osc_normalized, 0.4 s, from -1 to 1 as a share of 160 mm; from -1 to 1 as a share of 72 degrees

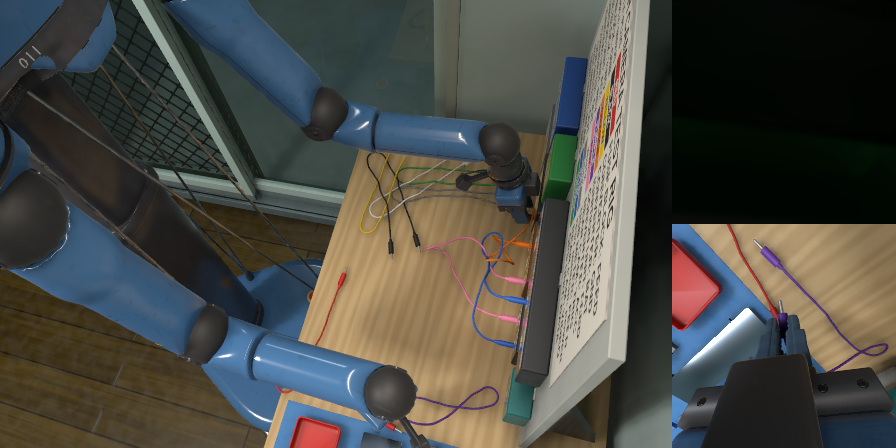R 469 -219 102, -13 8 -99, 50 87 0, 11. L 646 221 111, 31 0 -95, 0 -100 0, 27. Base. Camera 599 -380 1156, -27 41 -87, 95 28 -16

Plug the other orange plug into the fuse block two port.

[0.000, 0.000, 0.000, 0.000, 0.000, 0.000, 0.99, -0.286, 0.038, 0.219, -0.002, -0.004, -0.011, 0.41, 0.000, 0.000, 0.000]
